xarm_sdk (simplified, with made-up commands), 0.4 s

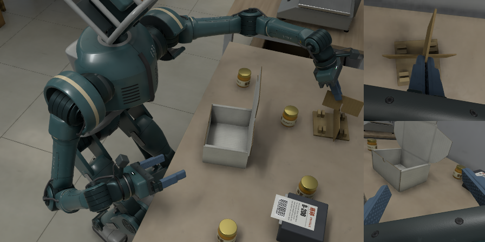R 361 -182 150, 41 91 -7, 84 -34 42, 110. L 642 374 143, 54 5 -84, 10 -99 0, 2. Base. Camera 743 -697 1001, -39 57 -72, 82 57 1
right.set_servo_cartesian([360.9, -182.3, 149.6, 99.5, -65.1, 147.3])
right.set_gripper_position(850)
left.set_servo_cartesian([642.3, 373.9, 142.6, 179.9, -32.9, 5.9])
left.set_gripper_position(14)
base.move(0.0, 0.0, 0.0)

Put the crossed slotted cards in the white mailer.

right.set_servo_cartesian([360.9, -182.4, 149.5, 99.6, -65.0, 147.3])
left.set_servo_cartesian([645.1, 372.7, 142.6, 180.0, -33.1, 18.1])
left.set_gripper_position(3)
base.move(-0.1, -0.2, 0.0)
